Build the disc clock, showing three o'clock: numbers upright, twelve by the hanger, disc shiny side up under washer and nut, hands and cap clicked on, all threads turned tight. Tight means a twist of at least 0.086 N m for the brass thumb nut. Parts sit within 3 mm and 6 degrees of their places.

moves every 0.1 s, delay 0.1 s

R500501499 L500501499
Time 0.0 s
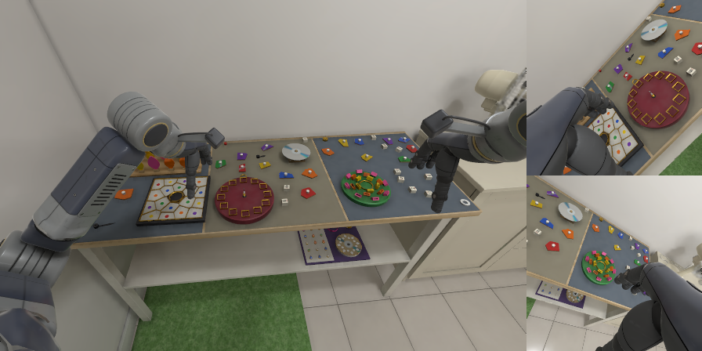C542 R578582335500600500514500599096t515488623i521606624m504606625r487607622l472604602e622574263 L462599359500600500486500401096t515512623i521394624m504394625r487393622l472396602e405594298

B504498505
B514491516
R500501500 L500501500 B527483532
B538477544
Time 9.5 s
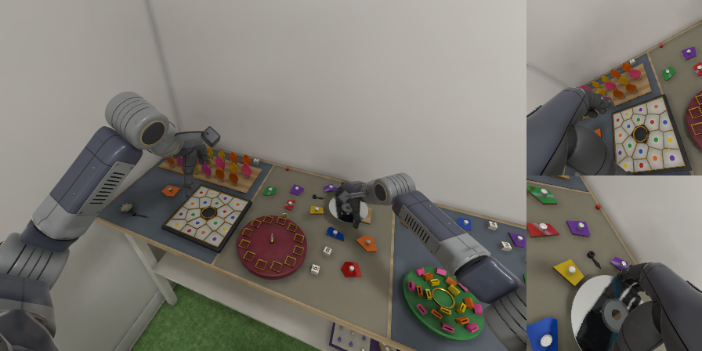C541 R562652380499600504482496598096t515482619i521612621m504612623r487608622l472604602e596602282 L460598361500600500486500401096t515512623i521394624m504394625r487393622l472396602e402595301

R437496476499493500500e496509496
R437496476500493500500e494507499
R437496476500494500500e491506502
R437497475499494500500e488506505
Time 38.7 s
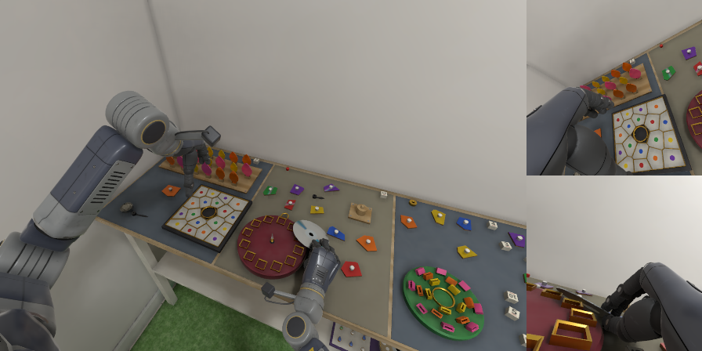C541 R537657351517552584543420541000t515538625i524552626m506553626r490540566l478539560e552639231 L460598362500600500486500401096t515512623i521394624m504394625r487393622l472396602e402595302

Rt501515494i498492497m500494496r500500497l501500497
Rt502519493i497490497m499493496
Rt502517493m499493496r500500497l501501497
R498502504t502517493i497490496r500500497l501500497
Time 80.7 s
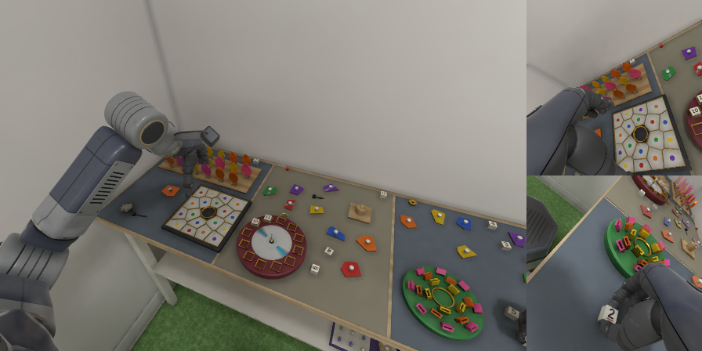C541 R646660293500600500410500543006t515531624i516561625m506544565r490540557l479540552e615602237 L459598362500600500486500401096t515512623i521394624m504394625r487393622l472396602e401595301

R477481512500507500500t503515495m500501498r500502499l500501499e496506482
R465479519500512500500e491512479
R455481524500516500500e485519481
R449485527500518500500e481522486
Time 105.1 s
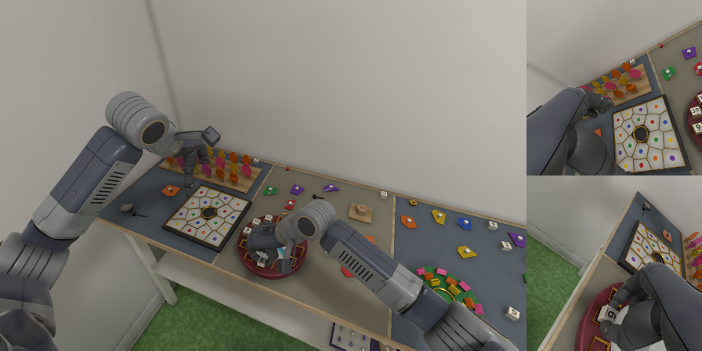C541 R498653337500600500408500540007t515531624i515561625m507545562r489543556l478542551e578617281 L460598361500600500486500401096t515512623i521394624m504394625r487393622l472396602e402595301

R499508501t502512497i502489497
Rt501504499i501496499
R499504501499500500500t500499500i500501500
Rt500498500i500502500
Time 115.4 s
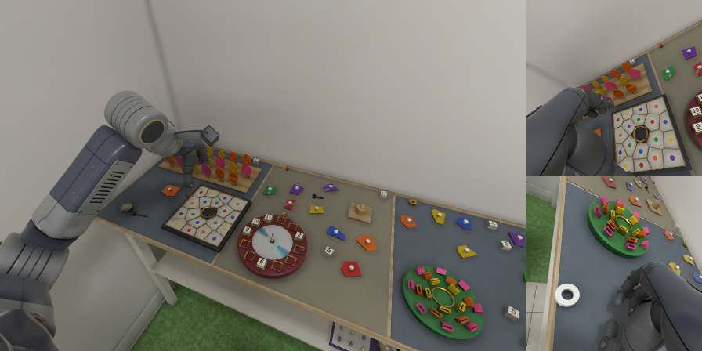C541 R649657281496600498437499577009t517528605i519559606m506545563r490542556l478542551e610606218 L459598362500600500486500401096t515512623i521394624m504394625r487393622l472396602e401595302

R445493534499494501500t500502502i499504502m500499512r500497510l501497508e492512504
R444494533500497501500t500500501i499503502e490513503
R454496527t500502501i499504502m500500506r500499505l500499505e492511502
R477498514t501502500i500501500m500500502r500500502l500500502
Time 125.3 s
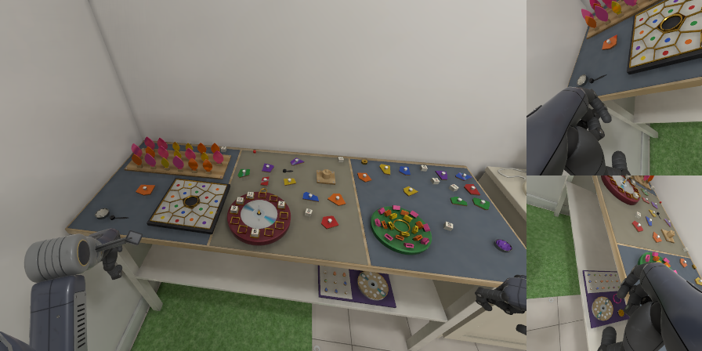C542 R622641295500600500429500571025t516519606i516575608m506543574r490540566l478539559e609610213 L410645330500600499537499407025t516481606i516425607m506456574r490460566l479461560e431636241

hold
hold
hold
hold
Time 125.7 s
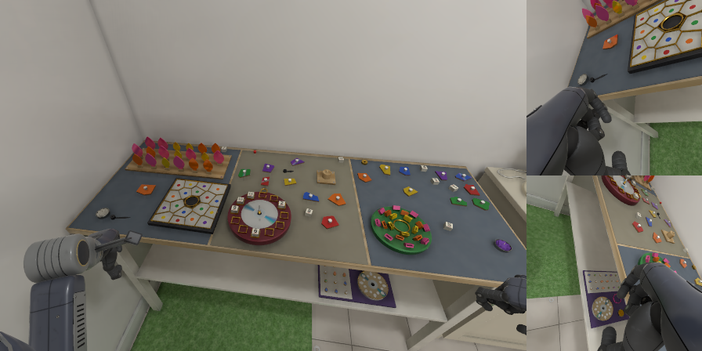C542 R622640295500600500429500571025t516519606i516575608m506543574r490540566l478539559e610610214 L410644330500600500537500407025t516481606i516425607m506456574r490460566l479461560e432636242

hold
R499501499 L499502498
R499504499e501503500 L499505498e496503501
R499508499e501507500 L500509499e495507501
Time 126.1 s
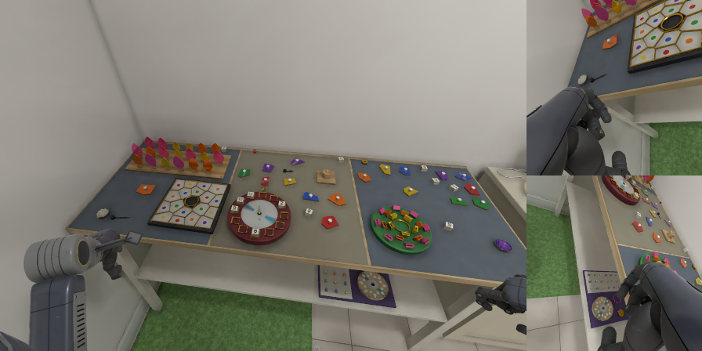C542 R622641295500600500429500571025t516519606i516575608m506543574r490540566l478539559e610610214 L410645330500600500537500407025t516481606i516425607m506456574r490460566l479461560e432636242

R500511499e502510500 L500512499e495510501
R500514499e502512500 L500514499e495513501
R500517499e502515500 L499518499e495516501
R499520499e501518500 L499521499e495518501
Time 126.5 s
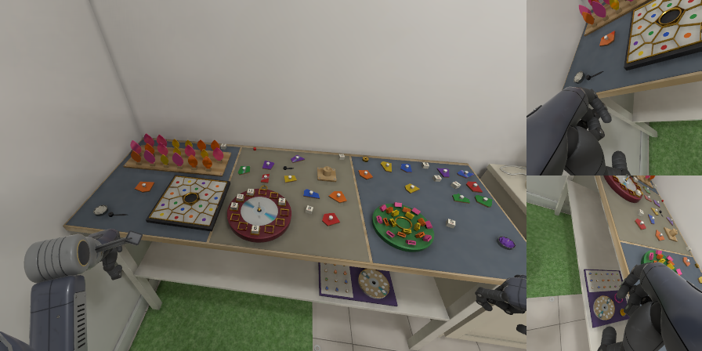C542 R622641295500600500429500571025t516519606i516575608m506543574r490540566l478539559e610610214 L410645330500600500537500407025t516481606i516425607m506456574r490460566l479461560e432636242

R499523499e501520500 L499524499e498520500
R499526500e500521501 L500526499e502521500
R500525500e500521501 L500526499e502521500
R500523499e500520501 L500524499e499520500
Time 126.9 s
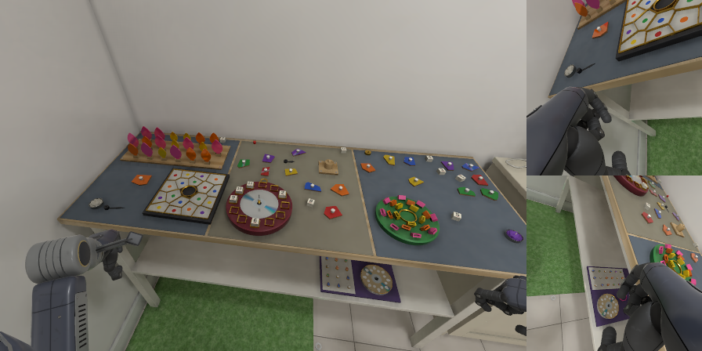C542 R622642295500600500429500571025t516519606i516575608m506543574r490540566l478539559e609611214 L410646330500600500537500407025t516481606i516425607m506456574r490460566l479461560e433637242

R499521499e501519500 L499521499e496519500
R499520499e501518500 L499521499e496519501
R499520499e502518500 L499521499e496519501
R499519499e502518500 L499520499e495519501
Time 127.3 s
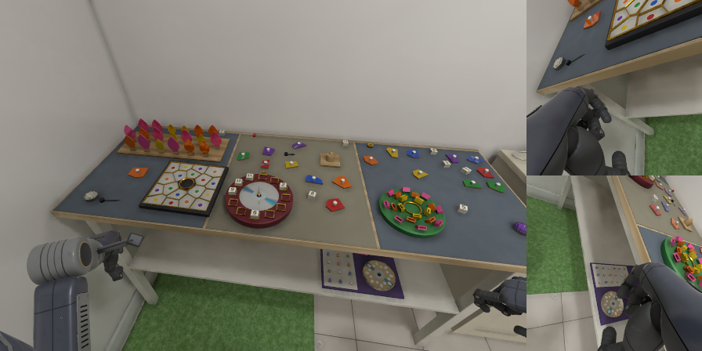C542 R622642295500600500429500571025t516519606i516575608m506543574r490540566l478539559e609611214 L410646330500600500537500407025t516481606i516425607m506456574r490460566l479461560e434637242

R499520500e502519501 L500521499e495519500
R500521500e501519501 L500522499e497520500
R500521499e501519500 L499521498e496520500
R499520499e502519500 L499520499e494519501
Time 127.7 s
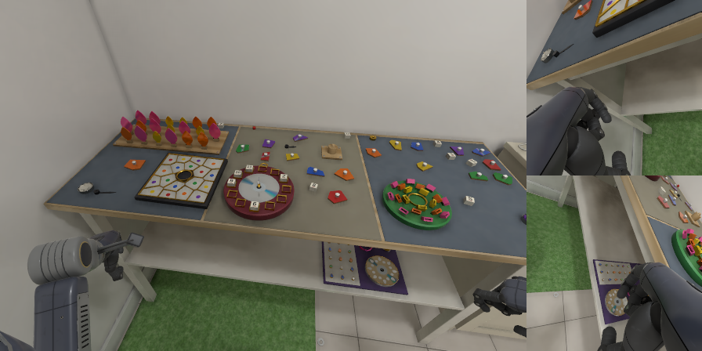C542 R622642295500600500429500571025t516519606i516575608m506543574r490540566l478539559e609611214 L410646330500600500537500407025t516481606i516425607m506456574r490460566l479461560e434637242

R499521499e501519500 L500522499e496520500
R500521499e502519500 L500522499e496520500
R500522500e501520500 L499523499e497520500
R499521500e501519501 L499522499e496520500
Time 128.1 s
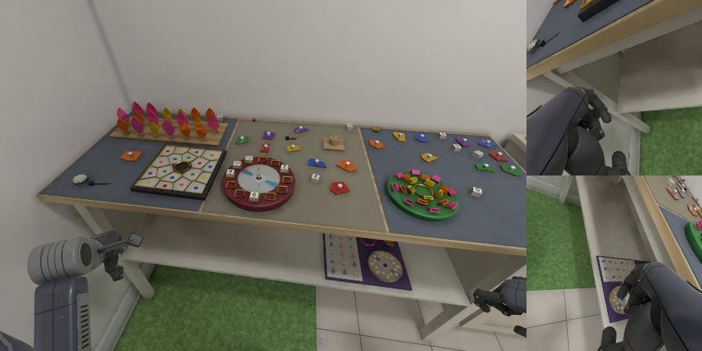C542 R622642295500600500429500571025t516519606i516575608m506543574r490540566l478539559e609611214 L410646330500600500537500407025t516481606i516425607m506456574r490460566l479461560e434637242

R499520499e501519500 L500521499e496519500
R500520499e501518500 L500521499e496519501
R500520499e502518500 L499521499e496519501
R499520500e502518500 L499521499e495519501
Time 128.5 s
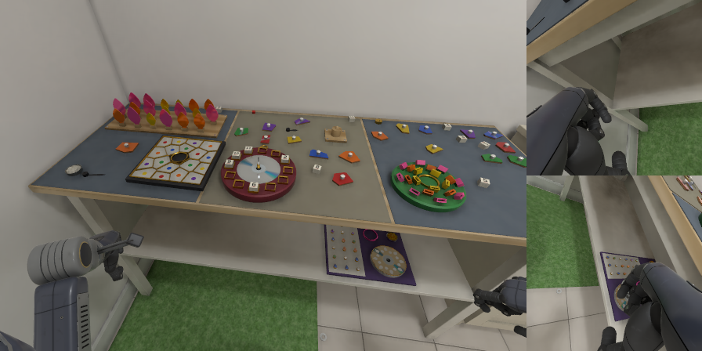C542 R622642295500600500429500571025t516519606i516575608m506543574r490540566l478539559e609611214 L410646330500600500537500407025t516481606i516425607m506456574r490460566l479461560e434637242

R499520500e502519500 L500521499e494519500
R500522499e501520501 L500522499e496520500
R500521499e501520500 L499522499e496520501
R499521499e501519500 L500522499e497520501
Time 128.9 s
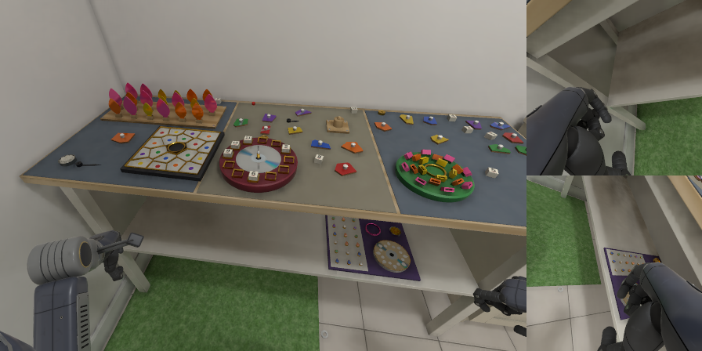C542 R622642295500600500429500571025t516519606i516575608m506543574r490540566l478539559e609611214 L410646330500600500537500407025t516481606i516425607m506456574r490460566l479461560e434637242

R499520500e502519500 L500521499e496519500
R500520500e502518500 L500520499e495519500
R500521499e502519500 L499521499e495519500
R500521499e501519500 L499522499e496520500
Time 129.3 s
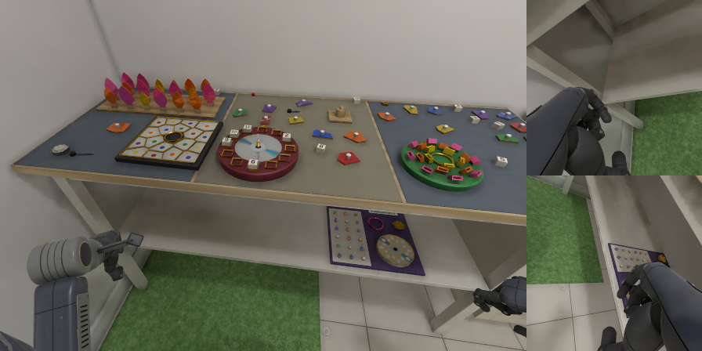C542 R622642295500600500429500571025t516519606i516575608m506543574r490540566l478539559e609611214 L410646330500600500537500407025t516481606i516425607m506456574r490460566l479461560e434637242

R499521500e501519500 L500522499e496520500
R499521500e501519501 L500522499e496520501
R500522499e501520500 L500522499e497520501
R500520499e501519500 L499521499e495520501
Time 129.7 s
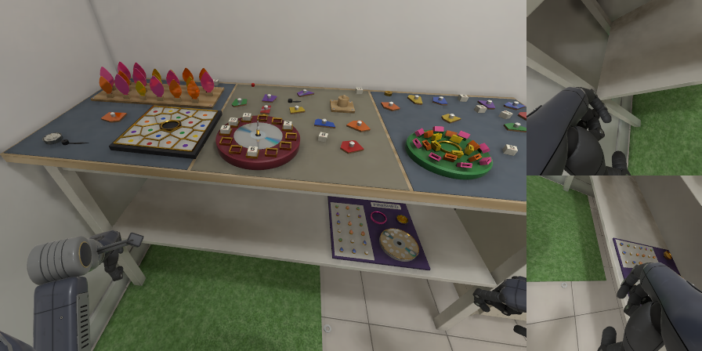C542 R622642295500600500429500571025t516519606i516575608m506543574r490540566l478539559e609611214 L410646330500600500537500407025t516481606i516425607m506456574r490460566l479461560e434637242

R500521499e501519500 L499522499e496520500
R499521500e501519500 L500522499e496519500
R499521500e501519500 L500522499e496519500
R500520500e501519500 L499521499e496519501
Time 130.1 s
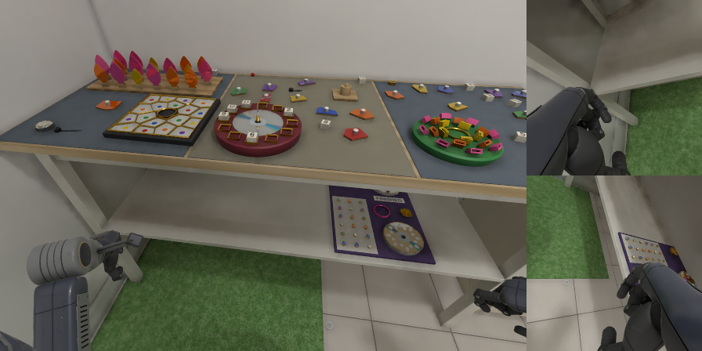C542 R622642295500600500429500571025t516519606i516575608m506543574r490540566l478539559e609611214 L410646330500600500537500407025t516481606i516425607m506456574r490460566l479461560e434637242

R500520499e502518500 L499521500e495519501
R500519499e502518500 L500519500e493519501
R500516500e503517500 L500517499e490518501
R499513500e503515500 L500514499e489516501
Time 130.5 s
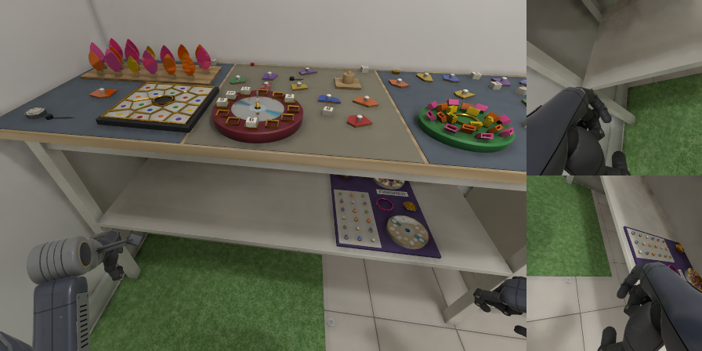C542 R622642295500600500429500571025t516519606i516575608m506543574r490540566l478539559e609611214 L410646330500600500537500407025t516481606i516425607m506456574r490460566l479461560e433637242

R499510499e502510500 L500511499e492511501
R500507499e501505500 L500508499e496506501
L500505499e498502500
hold
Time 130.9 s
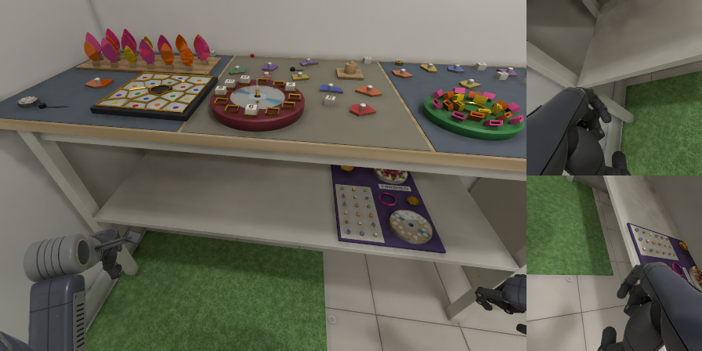C542 R622640295500600500429500571025t516519606i516575608m506543574r490540566l478539559e610610214 L410644330500600500537500407025t516481606i516425607m506456574r490460566l479461560e431636242

R500502500
hold
hold
hold
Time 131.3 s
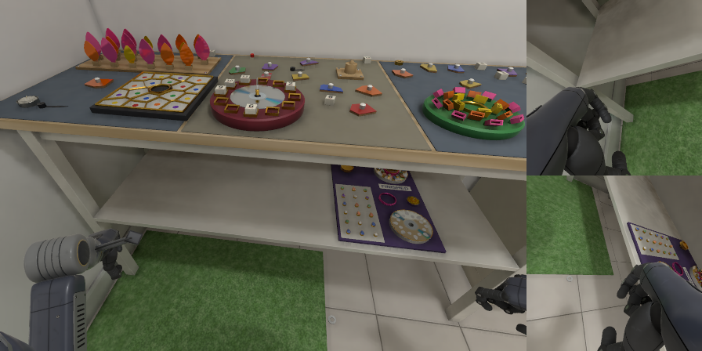C542 R622641295500600500429500571025t516519606i516575608m506543574r490540566l478539559e610610214 L410644330500600500537500407025t516481606i516425607m506456574r490460566l479461560e431636242

R500503499 L499504499
R500508499e501507500 L499510499e496507501
R500515499e502514500 L500516499e494515501
R499521500e501519500 L500522500e496520501
R499526500e500521500 L500526500e502521500
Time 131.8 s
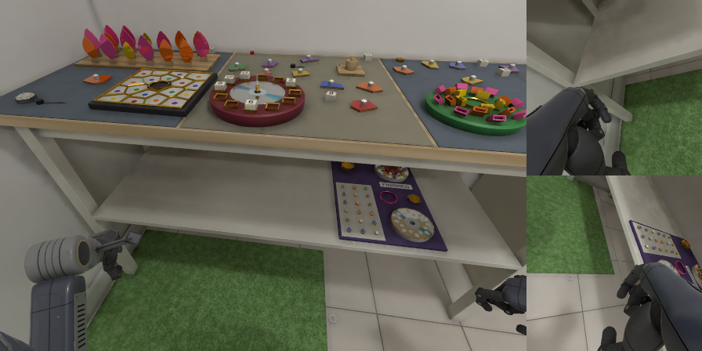C542 R622641295500600500429500571025t516519606i516575608m506543574r490540566l478539559e610610214 L410645330500600500537500407025t516481606i516425607m506456574r490460566l479461560e432636242

R500526500e500521500 L500526499e502521500
R500524499e500520500 L500524499e500521500
R500522500e501520500 L499523499e498520500
R499521500e501520500 L499522499e496520500
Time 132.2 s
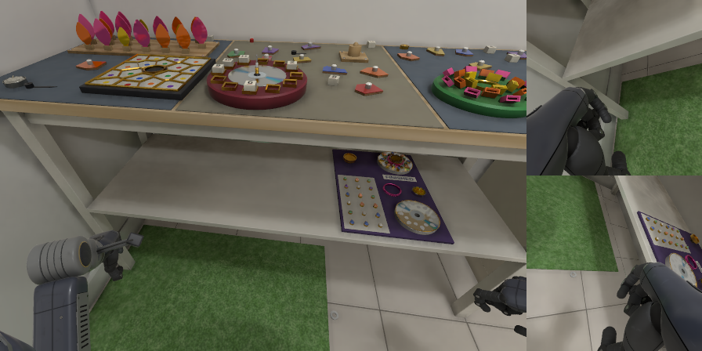C542 R622642295500600500429500571025t516519606i516575608m506543574r490540566l478539559e609611214 L410646330500600500537500407025t516481606i516425607m506456574r490460566l479461560e434637242

R499520500e501519500 L500521499e495520501
R500520499e502519500 L500521500e494519501
R500520499e501519500 L500521500e495519501
R500520500e501519500 L500521499e496519500
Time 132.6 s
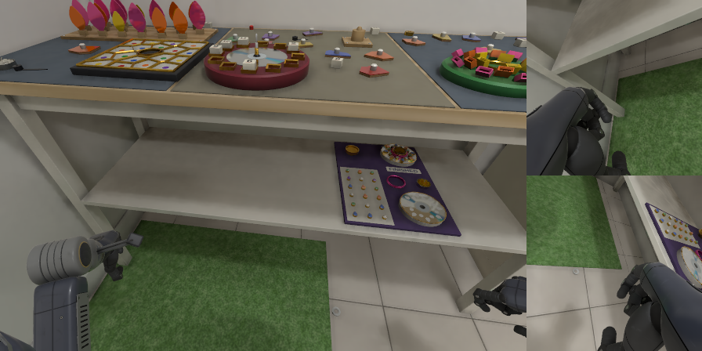C542 R622642295500600500429500571025t516519606i516575608m506543574r490540566l478539559e609611214 L410646330500600500537500407025t516481606i516425607m506456574r490460566l479461560e434637242

R499520500e502518500 L500521499e496519500
R500520500e502518500 L500521499e495519501
R500517500e503518500 L500518499e491519501
R500511500e503513500 L500511499e488514502
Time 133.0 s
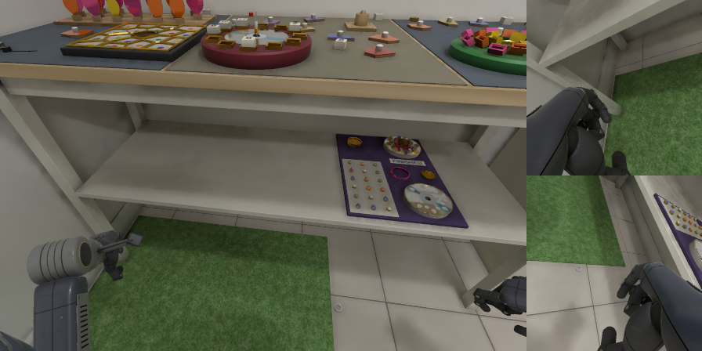C542 R622642295500600500429500571025t516519606i516575608m506543574r490540566l478539559e609611214 L410646330500600500537500407025t516481606i516425607m506456574r490460566l479461560e434637242

L500505500
R500501499
hold
hold
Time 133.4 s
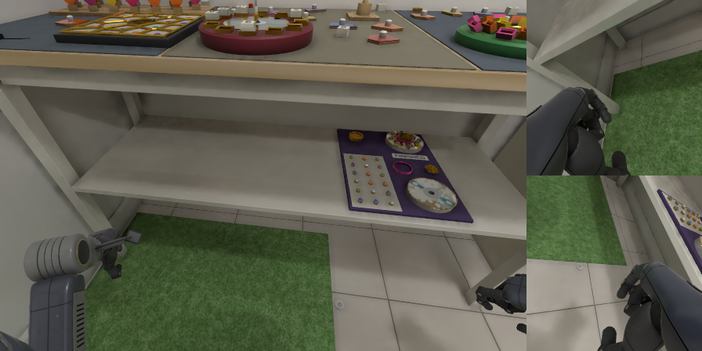C542 R622640295500600500429500571025t516519606i516575608m506543574r490540566l478539559e610610214 L410644330500600500537500407025t516481606i516425607m506456574r490460566l479461560e431636242

hold
R498505502500501500500
R496509504500502500500
R493516507500503500500
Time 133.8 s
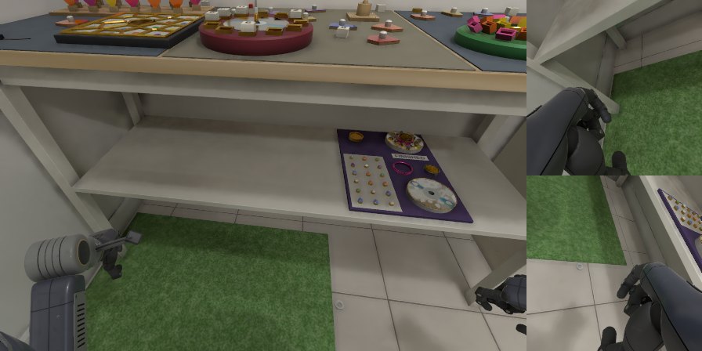C542 R622641296500600500430500571025t516519606i516575608m506543574r490540566l478539559e610610214 L410644330500600500537500407025t516481606i516425607m506456574r490460566l479461560e431636242

R490523511501505500500
R486532515501507500500
R483538518500508500500
R481544521500510500500e482518506
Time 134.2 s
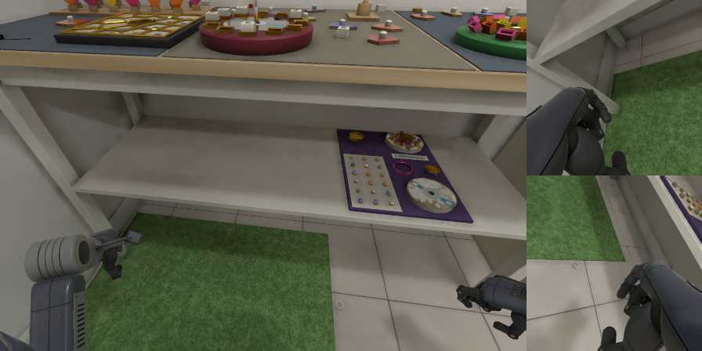C542 R618651300500600500435500576025t516519606i516575608m506543574r490540566l478539559e605616216 L410644330500600500537500407025t516481606i516425607m506456574r490460566l479461560e431636242

R479548523501511500500e480518506
R477549524501511500500
R476548524501511500500
R474545523501512500500
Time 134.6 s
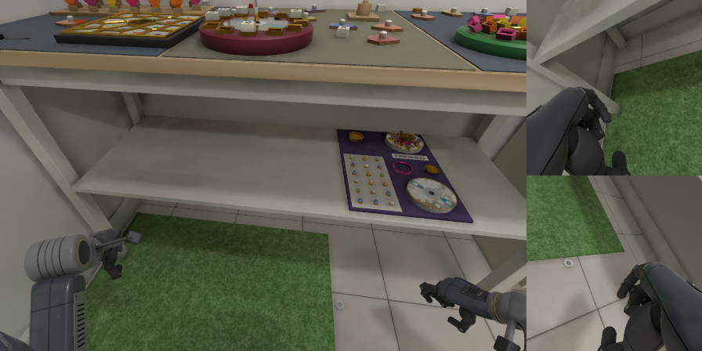C542 R609671310499600500448499585025t516519606i516575608m506543574r490540566l478539559e596624219 L410644330500600500537500407025t516481606i516425607m506456574r490460566l479461560e431636242

R472543522501512500500
R469540521501512499500
R466537520501512499500
R463534519501512500500e475511508
